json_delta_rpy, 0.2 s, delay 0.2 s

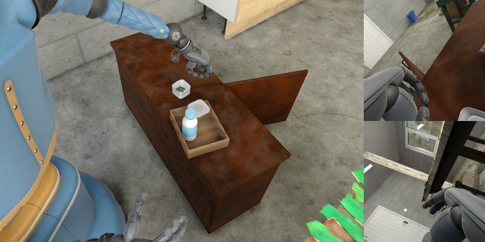R 449 59 607, 25 90 36, 96 -27 0, 90, tips 16 -7 124, 28 100 125, 6 100 125, -17 100 121. L 381 682 434, -1 0 -100, -94 -35 1, 0, tips 17 -34 108, 25 -54 109, 6 -44 65, -13 -42 59. Camera 563 -186 1257, -17 60 -78, 96 29 1

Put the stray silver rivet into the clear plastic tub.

{"left": {"position": {"x": -19.9, "y": -26.5, "z": 13.6}, "rotation": {"roll": -0.3, "pitch": -0.1, "yaw": -2.6}}}
